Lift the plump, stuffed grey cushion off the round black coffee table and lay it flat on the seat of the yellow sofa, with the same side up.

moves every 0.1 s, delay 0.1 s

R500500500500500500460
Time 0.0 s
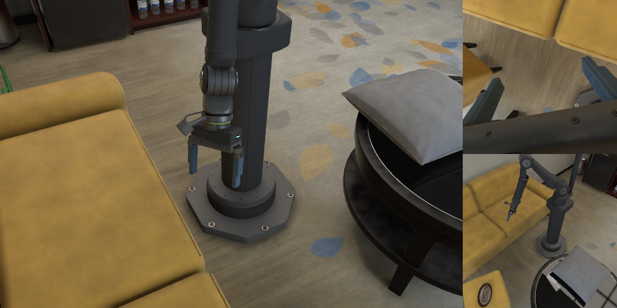C543 R492673414495592461415516551110

R507502506500498499460
R519506515500496498460
R530509523500494497460
R538511530501492495472
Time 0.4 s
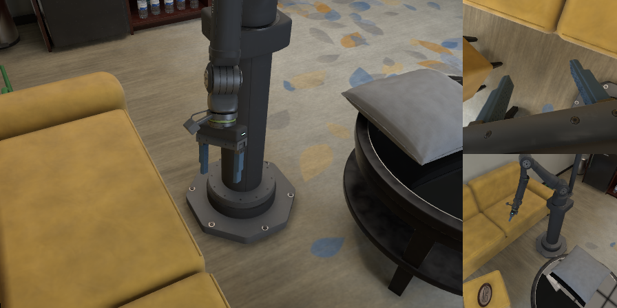C543 R499675420499592461413519546070

R541512533501491494500
R543513535501491493500
R542513534501491493500
R544513535502491492500
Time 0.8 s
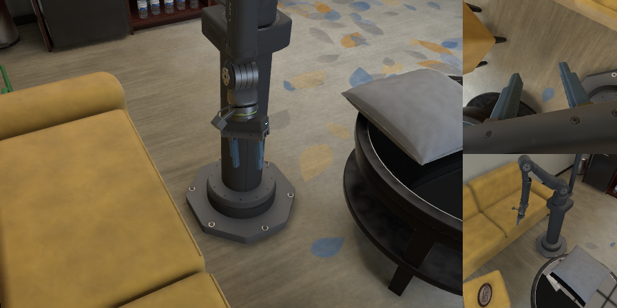C543 R517681434513592463410526534052

R543512534502491492500
R543512535502490491500
R544512536503490491500
R543512535503490491500
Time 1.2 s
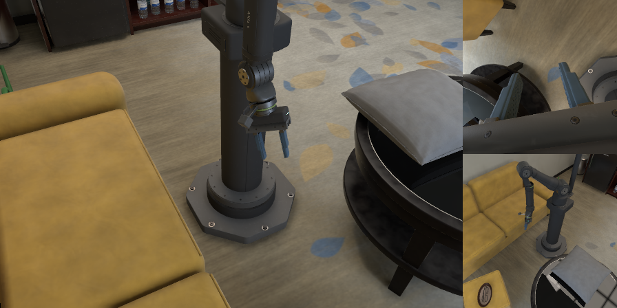C543 R536686449529591469410536523052

R543512535503490490500
R542512535504490489500
R543512536504489489500
R543511536504489489500
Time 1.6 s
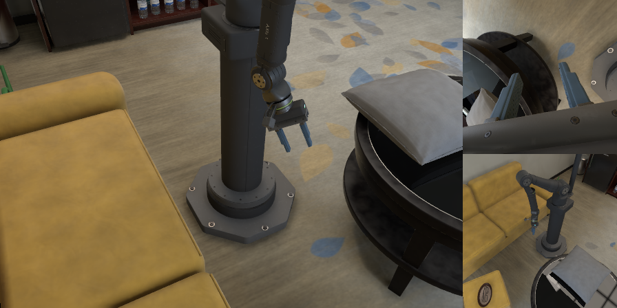C543 R555691464546586479413549511052

R543511536504489489500
R543511535504488489500
R542511535504488489500
R542511536504488488500
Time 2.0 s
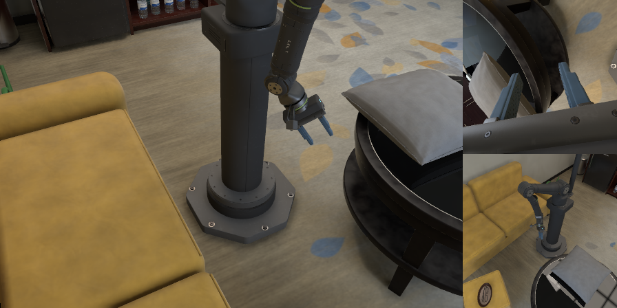C543 R574696480561579494421562500052

R543511536504487488500
R542510535504487488500
R542510535503487487500
R540510534503487487500
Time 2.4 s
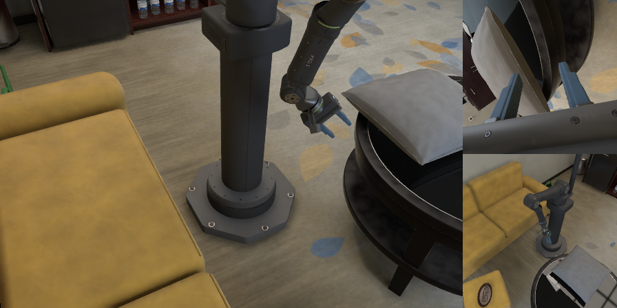C543 R592700496574566511435575490052

R539509534504487487500
R539509534504487487500
R533508529503488488500
R527506523502490490500
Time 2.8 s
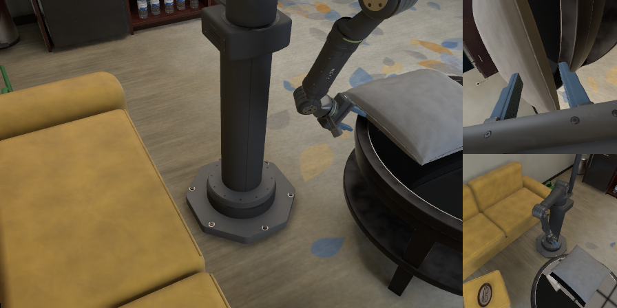C543 R608704510581551529452586484052

R518504514502494493500
hold
R501500500
hold
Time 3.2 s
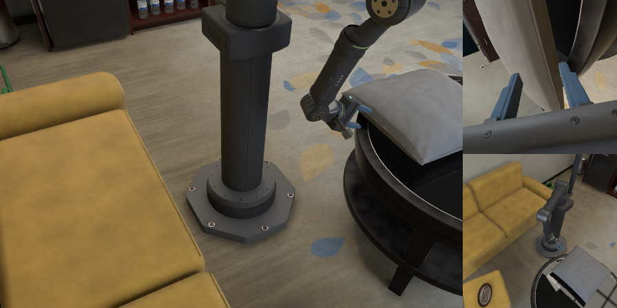C543 R613705514582545534458589483052

R500500500
R508503503
R519508507
R528513511
R534516514
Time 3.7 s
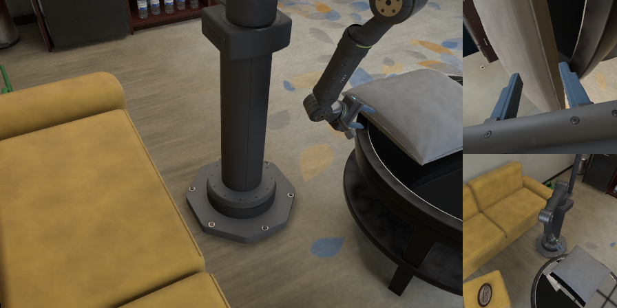C543 R618707516582545534458589483052

R534516514
R531515513499500501460
R524512510499500501460
R517509507500500500460
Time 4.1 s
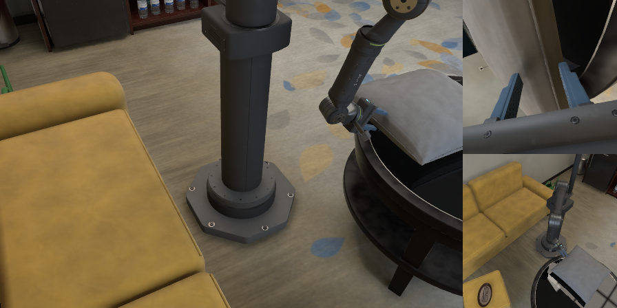C543 R632714522582546534458589482052

R510505504
hold
R501503501499501501466
hold
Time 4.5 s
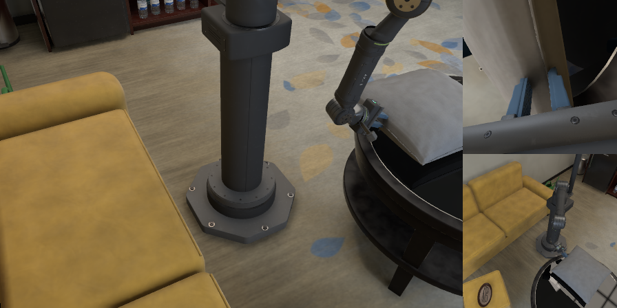C543 R636716523583545534459589483017

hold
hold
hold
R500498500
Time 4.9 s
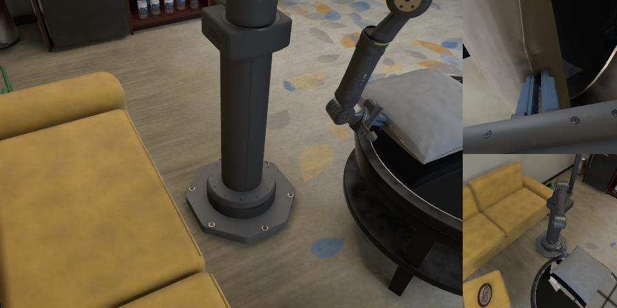C543 R636716523582545534458589482007

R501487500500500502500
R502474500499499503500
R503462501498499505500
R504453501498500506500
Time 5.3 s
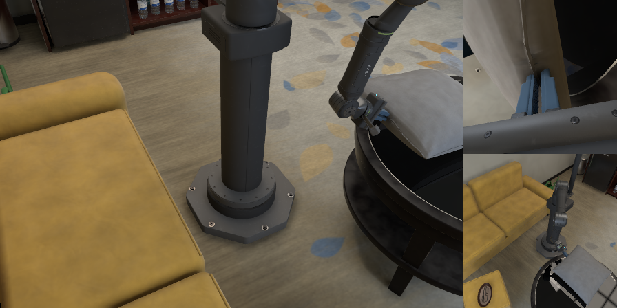C543 R637706523580550534454587481011

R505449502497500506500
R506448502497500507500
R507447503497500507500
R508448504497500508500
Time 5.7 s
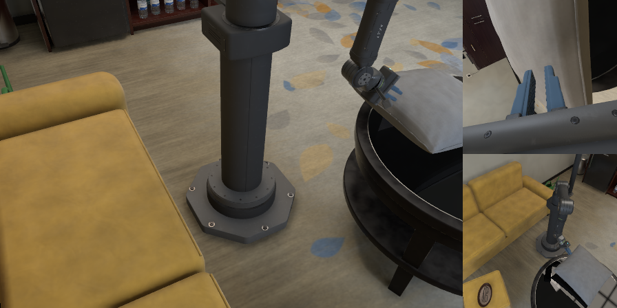C543 R639686524575558531446581478010

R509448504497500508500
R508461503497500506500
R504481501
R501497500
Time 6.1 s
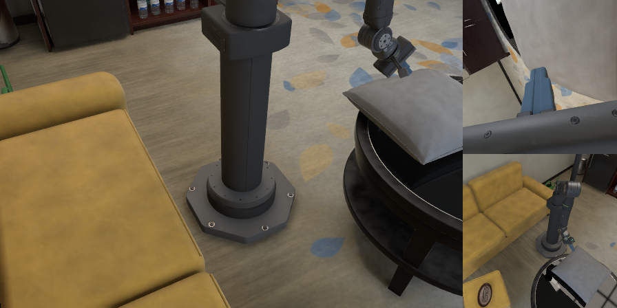C543 R642668525569567528438574474000

hold
R500501500500500500540
R495509498501500498540
R490521496502500496540
R485533494502500495540
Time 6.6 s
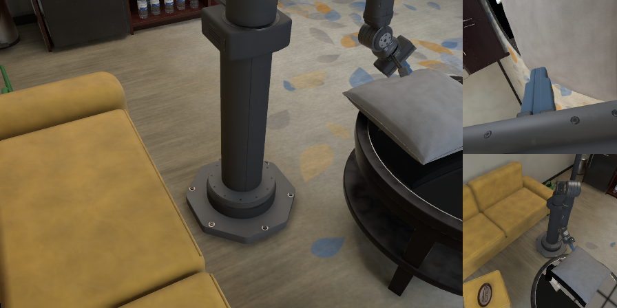C543 R640670525570565529440576475000

R481540493502500494540
R479544492503500492533
R480544492504500492500
R479545492504500493500
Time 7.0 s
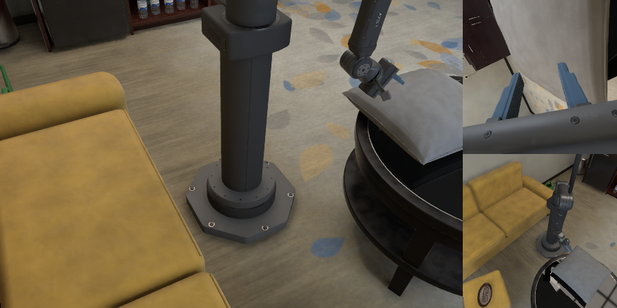C543 R632688522576557532448582478052

R479544492503500493500
R482537493502499493500
R485529494502499495500
R491518497501500497500
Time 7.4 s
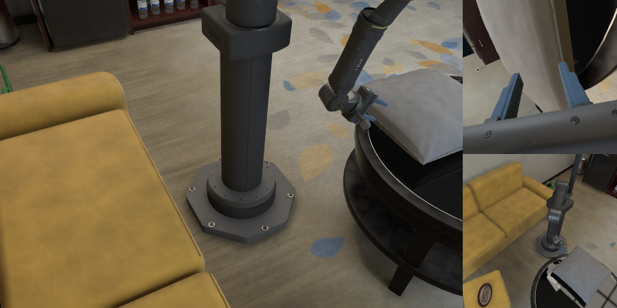C543 R624705519581547535457588481052

hold
hold
hold
R511505504
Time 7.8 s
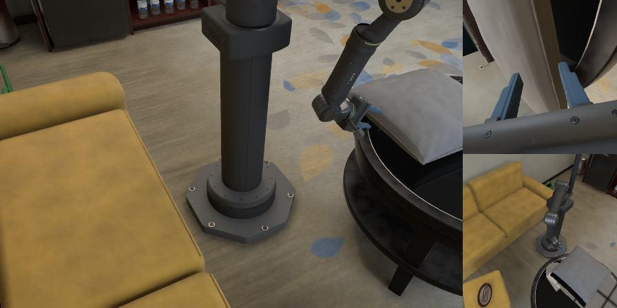C543 R623708518582545535459589482052

R523510508500501501500
R528513511
R528514512500500500460
R522512509500500500460
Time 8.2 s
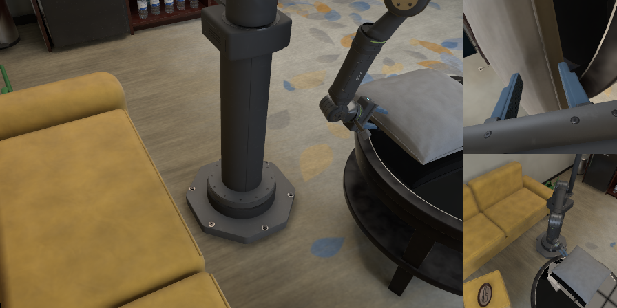C543 R631712521582546534458589483052

R515508506500501500460
R508503503500501500463
hold
hold
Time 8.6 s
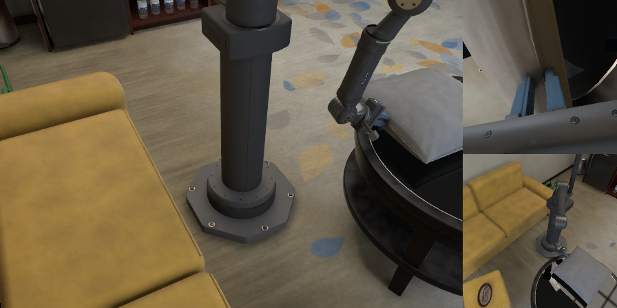C543 R638716524582545534458589483016

hold
hold
hold
R501488500499500501500
R503474500498499503500
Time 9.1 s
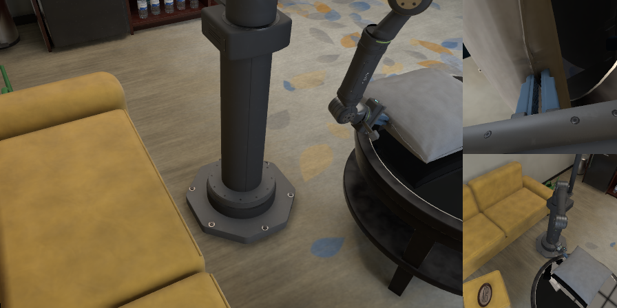C543 R638715524582546534457589483007

R504462501498500505500
R504454502498500506500
R504449502497500506500
R505446502497500506500
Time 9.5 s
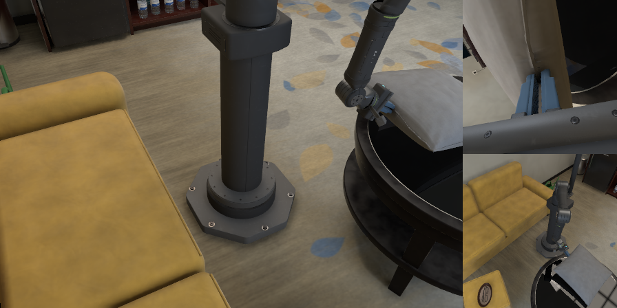C543 R640698525578554533450584479007

R507445503497500507500
R508446504497500507500
R509448504497500507500
R510446504497500508500
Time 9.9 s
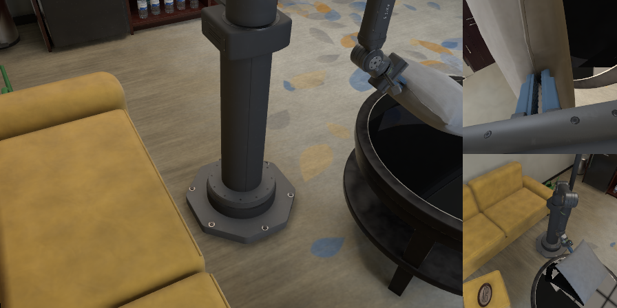C543 R642675526571564530441577475007

R510448504497500508500
R511448504496500507500
R510455504497500506500
R509459504498500505500
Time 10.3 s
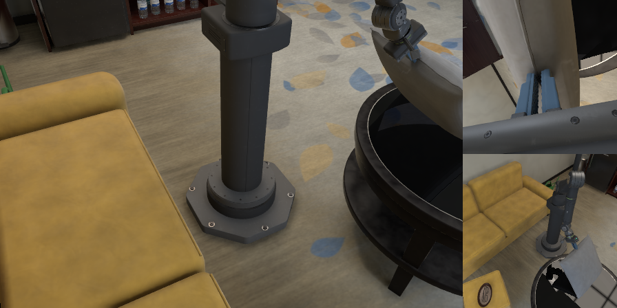C543 R647653528562574525432567471007

R508464503498500505500
R507469502499500504500
R505474502500500503500
R505475502499500503500
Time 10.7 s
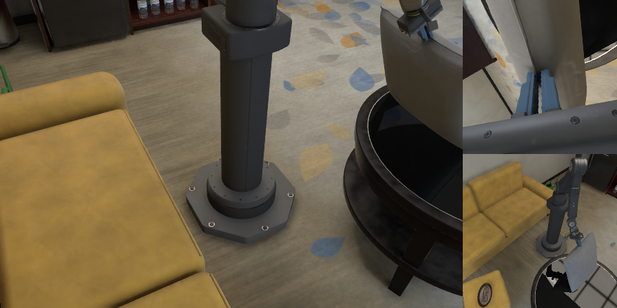C543 R650639529556579523427561469007

R505476502499500502500
R505476502500500502500
R505476502500500503500
R505476502499500503500
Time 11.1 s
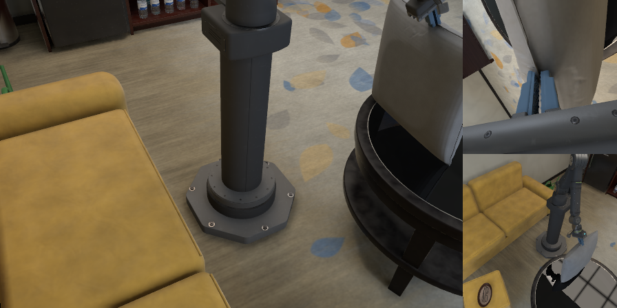C543 R652630530552582522424557468005

R504478502499500502500
R504481501499500502500
R502488500
hold
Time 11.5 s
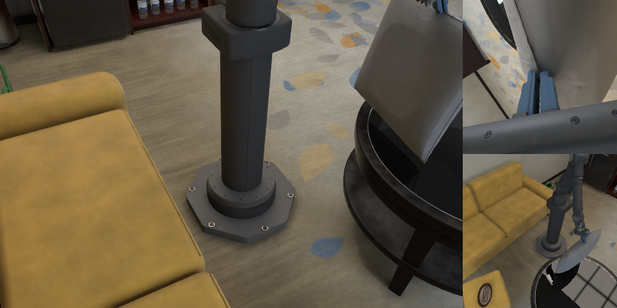C543 R654621531549585520422553467005

hold
hold
hold
hold
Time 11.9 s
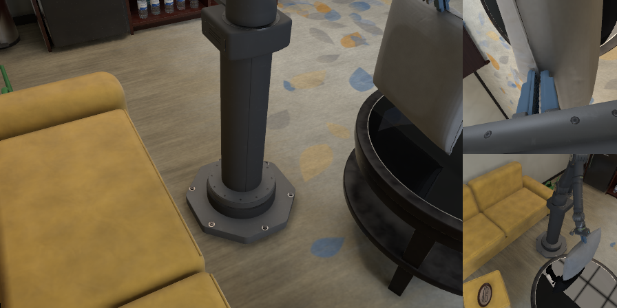C543 R654621531549585521422553467005

hold
hold
hold
hold
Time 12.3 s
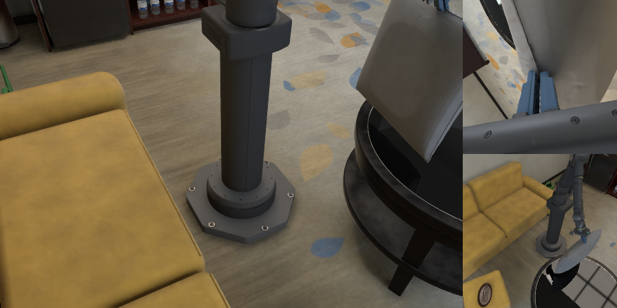C543 R654621531549585520422553467005

hold
hold
hold
hold
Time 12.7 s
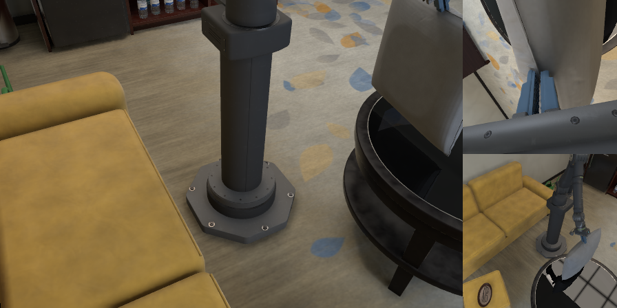C543 R654621531549585521422553467005

R500498500500500500500
hold
hold
hold
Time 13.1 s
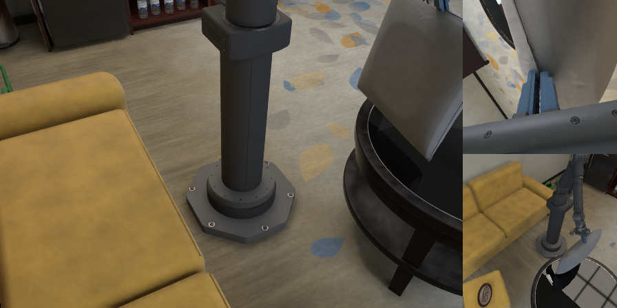C543 R654621531549585520422553467005

hold
hold
R499499500
hold
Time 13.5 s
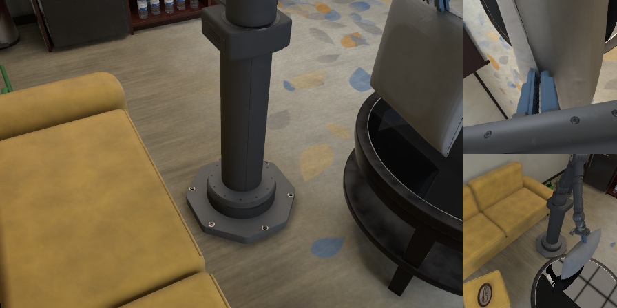C543 R654621531549585520422553467005

hold
hold
hold
hold
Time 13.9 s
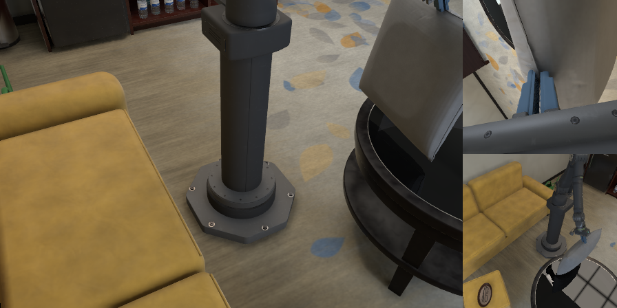C543 R654621531549585520422553467005

hold
hold
hold
hold
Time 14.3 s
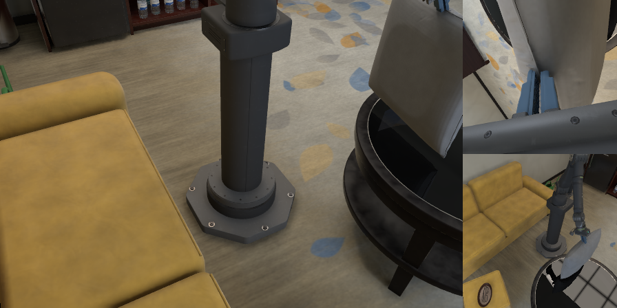C543 R654621531549585520422553467005

hold
hold
hold
hold
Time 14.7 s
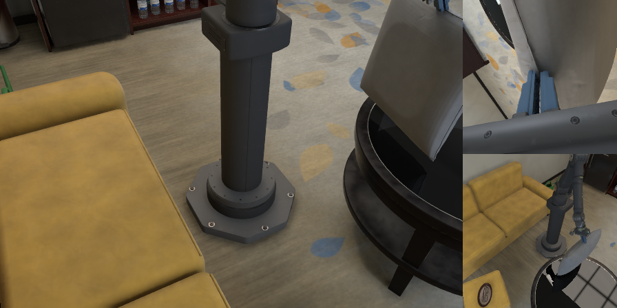C543 R654621531549585520422553467005

R492498488500503500500
R482498473500505500500
R474498461500507501500
R470499455499508502500
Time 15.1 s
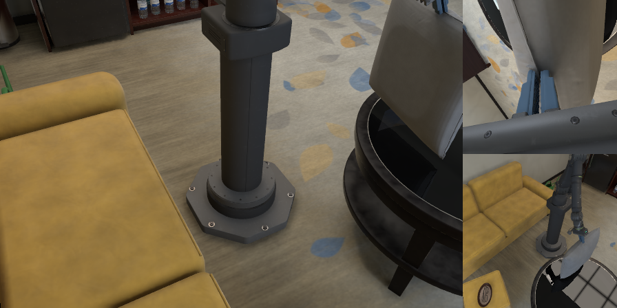C543 R649621523550585518420553471006

R467499452499509502500
R467499454499509501500
R466499453500509501500
R466499454500509501500
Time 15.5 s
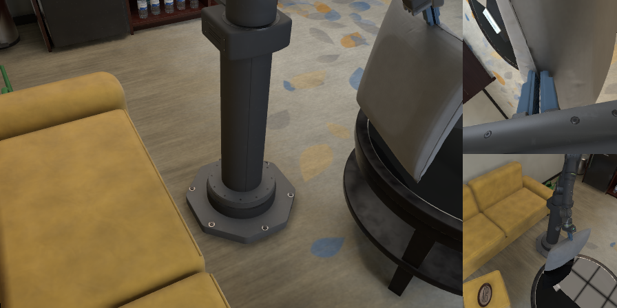C543 R635621503550586511416551481005

R467499455499508501500
R466499455499508501500
R465499455500509501500
R463500456500509501500
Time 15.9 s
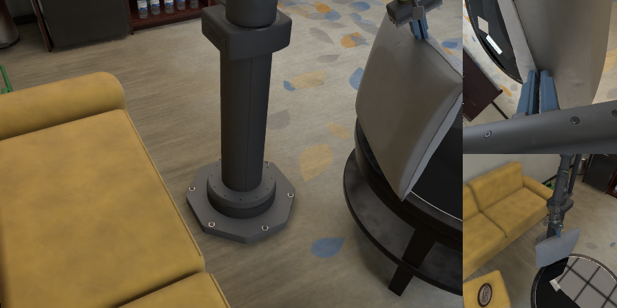C543 R620621483549587504414550492005

R462500458500509501500
R461501459500509501500
R460501460499509501500
R459501461499509501500
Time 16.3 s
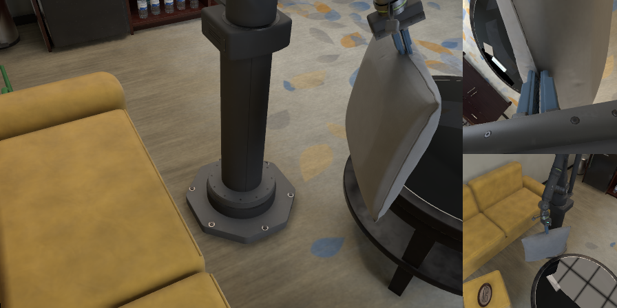C543 R606622467549587499413549502005

R457501463500509500500
R456501464500510500500
R456501467500510500500
R454502468500509500500
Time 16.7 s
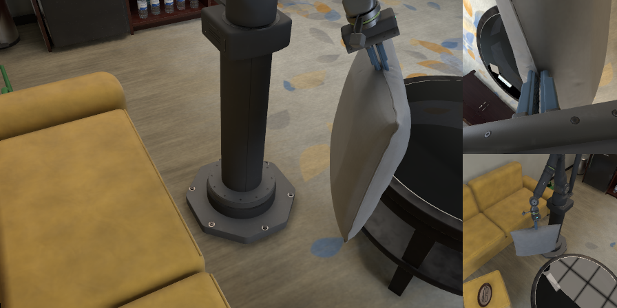C543 R585623449548588491414548516005

R452502469500509500500
R451502469500509500500
R452502470499509500500
R453502471499509500500
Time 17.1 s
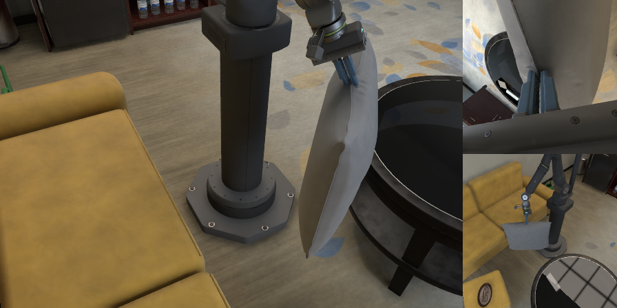C543 R564625436546587485417549528005

R453501471500509500500
R452501470500510500500
R453500470499509500500
R453500470499509500500
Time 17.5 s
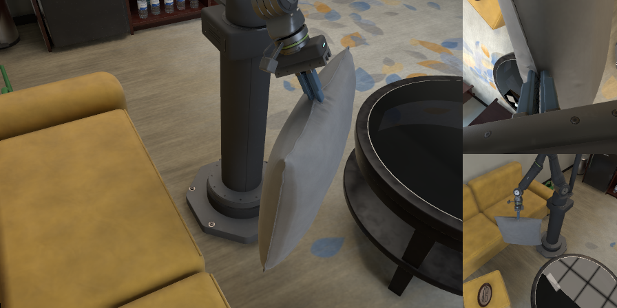C543 R545626424544587479421549537005

R452498467500509500500
R455498466500509500500
R456497464500509500500
R458496464499509500500
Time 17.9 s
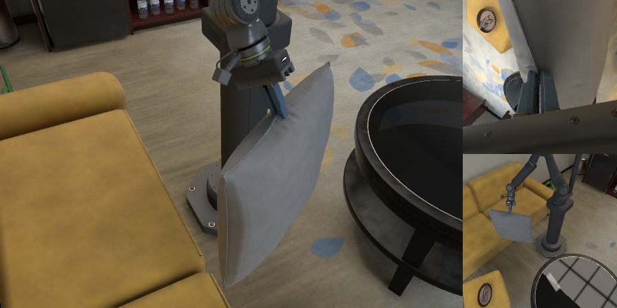C543 R522626409541587473428549549005

R459495461499509500500
R460495459499509499500
R462494457499509499500
R463493456498509499500
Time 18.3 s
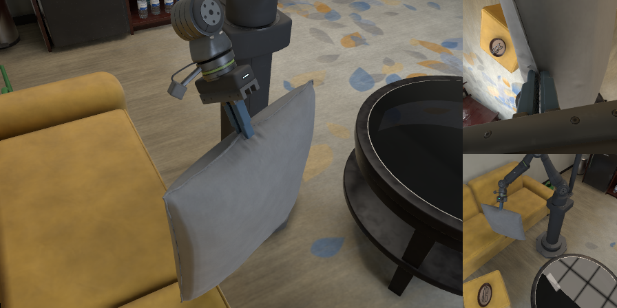C543 R505625392538587467435550557005

R465492455498509499500
R465492455498510498500
R465494457498510498500
R463495456497510498500
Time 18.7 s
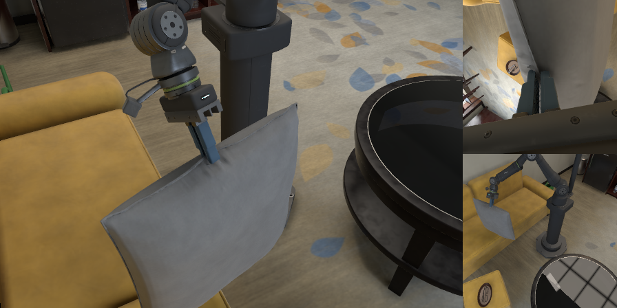C543 R489622372534585461445552565005

R461497457497510499500
R460499460497510499500
R457502466497509499500
R454506471497508499500
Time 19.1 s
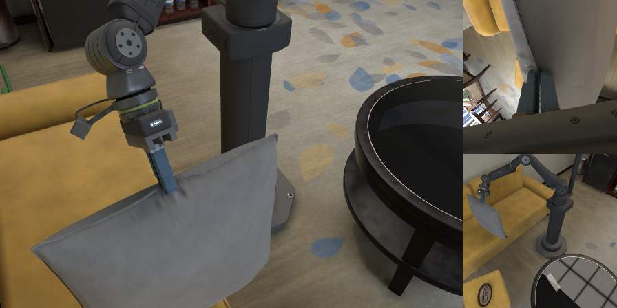C543 R472622354529583453455555571005

R450511479498506499500
R450515487499504499500
R450519498499504500500
R452522508500503501500
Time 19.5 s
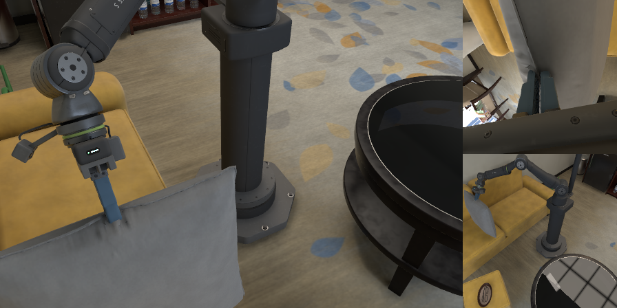C543 R450628347526582450462557573005

R455522520501502501500
R461522531
R471517541502500501500
R478516549503500501500
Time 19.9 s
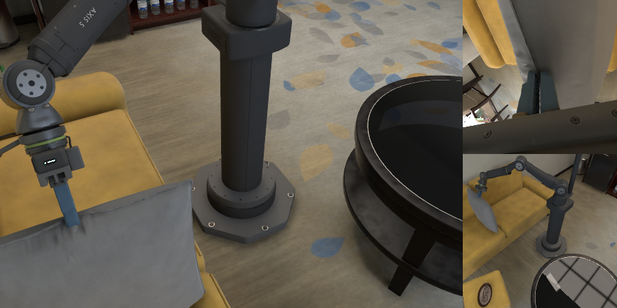C543 R432638357524583450463555575005

R483514552503501502500
R485516554
R485517553
R482520551501499499500
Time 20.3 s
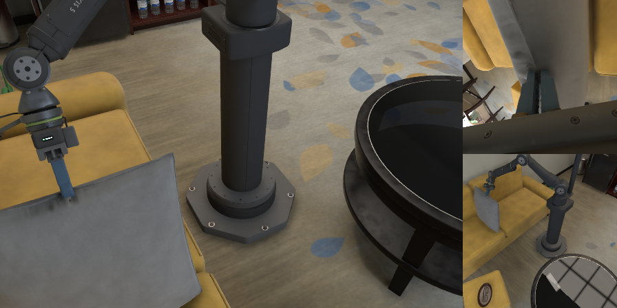C543 R426643376522585452462553576006

R480522549499499498500
R478524546498500498500
R477526543497500498500
R477529542496499498500
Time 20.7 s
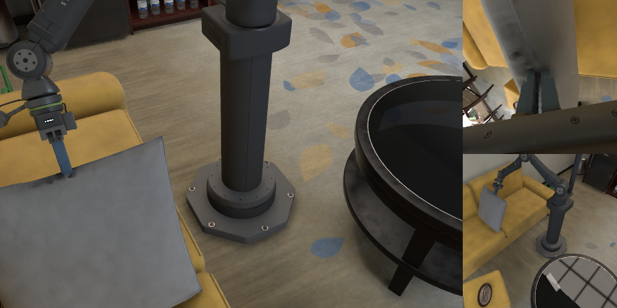C543 R415653399524582449464557574007

R479532539496499498500
R480536538496500497500
R482536535495500497500
R483538534495500497500
